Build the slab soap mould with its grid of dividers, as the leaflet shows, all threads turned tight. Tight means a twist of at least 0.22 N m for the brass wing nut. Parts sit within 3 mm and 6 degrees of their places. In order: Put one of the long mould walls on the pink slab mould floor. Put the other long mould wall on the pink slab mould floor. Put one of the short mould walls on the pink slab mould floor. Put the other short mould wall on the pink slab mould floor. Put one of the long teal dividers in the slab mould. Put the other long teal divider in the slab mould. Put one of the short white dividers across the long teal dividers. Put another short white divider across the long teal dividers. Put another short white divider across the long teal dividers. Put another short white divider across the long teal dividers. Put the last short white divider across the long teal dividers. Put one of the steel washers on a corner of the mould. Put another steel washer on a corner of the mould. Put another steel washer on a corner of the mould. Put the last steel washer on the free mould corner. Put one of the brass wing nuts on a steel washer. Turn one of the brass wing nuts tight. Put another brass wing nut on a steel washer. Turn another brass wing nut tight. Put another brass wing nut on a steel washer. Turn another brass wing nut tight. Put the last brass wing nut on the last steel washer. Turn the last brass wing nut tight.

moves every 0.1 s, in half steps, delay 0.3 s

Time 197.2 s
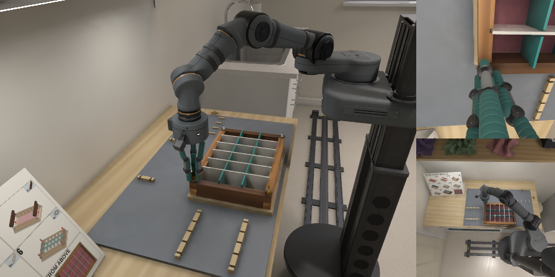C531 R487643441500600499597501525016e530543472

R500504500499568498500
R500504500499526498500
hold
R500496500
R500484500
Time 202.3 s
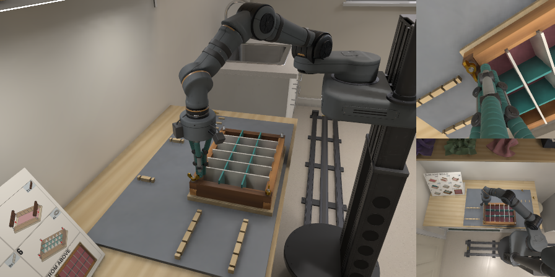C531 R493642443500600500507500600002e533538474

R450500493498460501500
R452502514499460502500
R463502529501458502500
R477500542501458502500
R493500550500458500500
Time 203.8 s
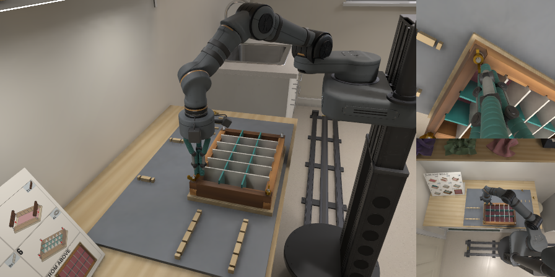C531 R493642444500600501412500548002e534539474

R477490477498462501500
R488478495498464501500
R495470505499466502500
R499472511500466500535
R493484525500466500500
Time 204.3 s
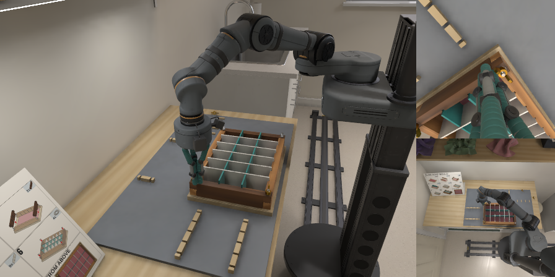C531 R489641434501600500401501512002e532543468

R484496538500468500500
R488500530500480500500
hold
R502500499
hold
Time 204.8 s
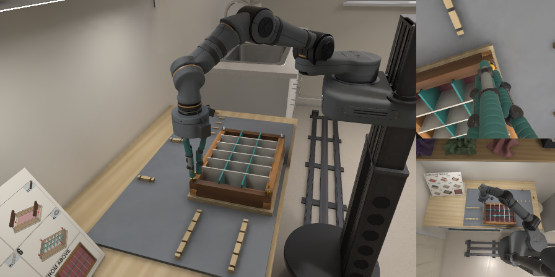C531 R487637440500600500402500481022e531539473

R500500500502496499500
R501502502500472500500
R502504499500446500500
R501504498500434500500
R501504498500438500500
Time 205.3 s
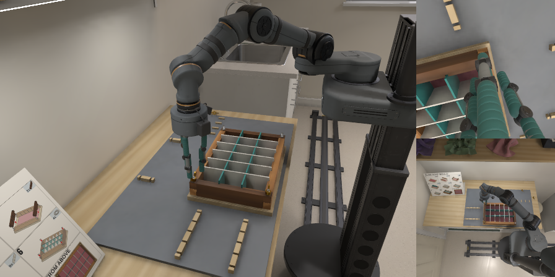C531 R487636441500600500403500476037e531539473

R500516500500460500500
R501526502
R500530500
R499526498
R499516498e499516502
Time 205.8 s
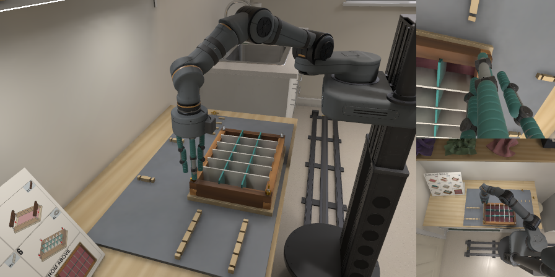C531 R487639441500600500425500434037e531541472

R500506500500500500472
R501500502
hold
hold
hold
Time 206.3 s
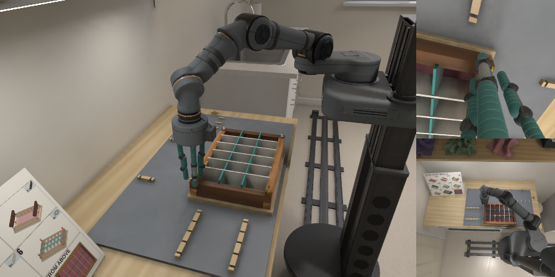C531 R487644441500600500424500434034e530545472

hold
hold
hold
R502500499499508498500
R502500499499548498500
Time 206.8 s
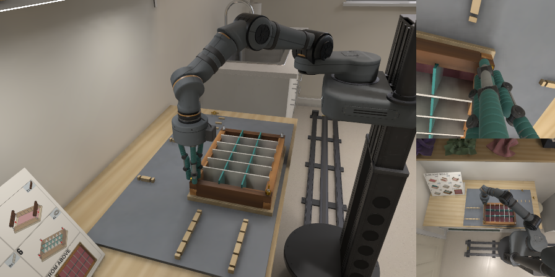C531 R487644441499600500424500434017e531544472

R502500499499590498500
R502500499500608500500
R502500499500614500500
R502500499498614499500
R502500499498614499500
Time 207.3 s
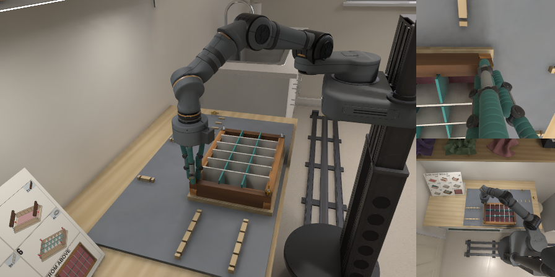C531 R487644441499600501403500474016e531544472

R502500499498612501500
R502500499498614501500
R501500498498614501500
R501500498498614501500
R501500498498614501500e502500506
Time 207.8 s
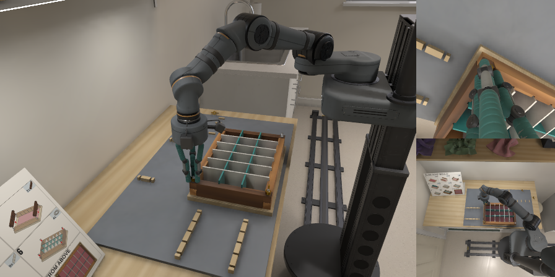C531 R487644441500600501429499571016e530544471

R501500498500614500500
R501500498501614502500
R501500498501614502500
R501500498501614502500
R501500498501608502500
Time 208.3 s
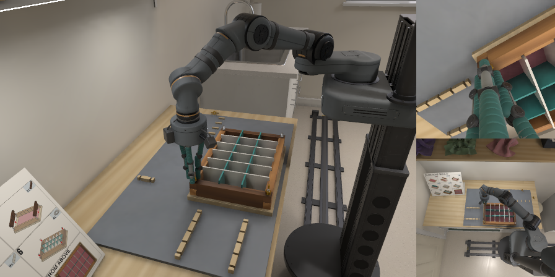C531 R487644441501600500528499596016e530544471

R499500498501584502500
R499500498501556502500
R499500498501530502500
hold
hold
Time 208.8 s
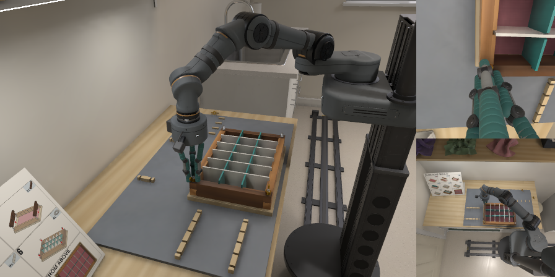C531 R487644441501600500592499539016e530543472

R499500496501506502513
hold
hold
R499500498
R499494502
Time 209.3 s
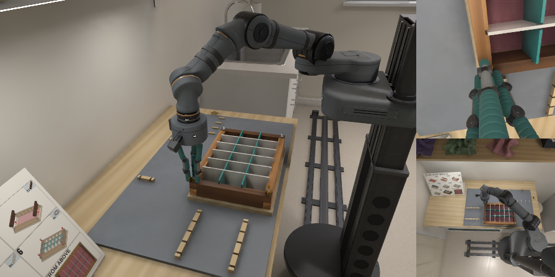C531 R487644441500600500595500530020e530543471

R499470502
R500446508
R506452536500508500500
R510476572500518500530
R510498601499526498500e505468576
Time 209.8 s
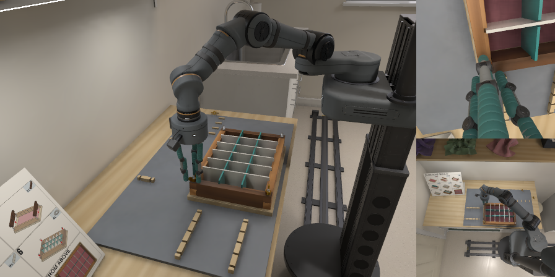C531 R487640441500600500595500530029e531539472

R511510613499532498500
R513516617499536498500
R515518616500540500500
R515518616502544499500
R515516616501548498500
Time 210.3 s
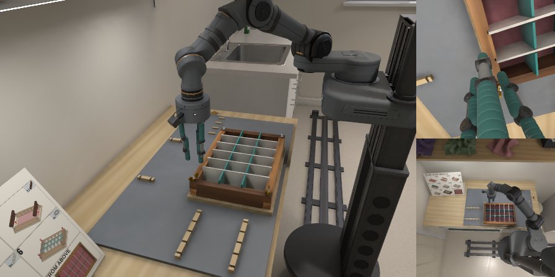C531 R489636464500600500600500508045e533530491

R513516617499550498500
R513516617500552500500
R515516618502554499500
R515516616502554499500
R512516615500554500500
